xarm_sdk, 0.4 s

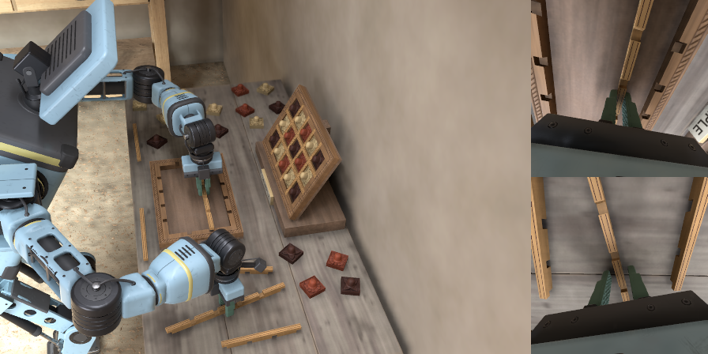R 521 -410 20, 0 -1 -100, 25 -97 1, 30. L 524 3 36, 1 -3 -100, 100 0 1, 11. Base. Camera 385 -1309 1238, 18 73 -66, 98 -22 3
right.set_servo_cartesian([520.9, -410.3, 20.0, 179.6, 0.2, 14.3])
right.set_gripper_position(234)
left.set_servo_cartesian([524.1, 3.3, 36.0, 179.7, 2.0, 90.1])
left.set_gripper_position(86)
base.move(0.0, 0.0, 0.0)

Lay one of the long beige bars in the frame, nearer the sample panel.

right.set_servo_cartesian([520.9, -410.5, 19.9, 179.6, 0.2, 14.3])
left.set_servo_cartesian([524.1, 4.7, 27.9, 179.6, 1.6, 90.1])
left.set_gripper_position(0)
